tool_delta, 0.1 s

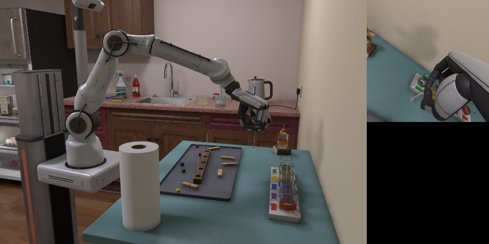R 292 317 1207, 7 100 -2, 96 -7 -29, 0, tips 25 57 154, 28 75 156, 9 62 91, -14 59 81, -30 59 73. Base. Camera 486, 0 22 98, 100 0 0

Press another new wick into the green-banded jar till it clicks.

R484562495498500500500t502510495i501490495m500501499r499501499l501500500 B500500500
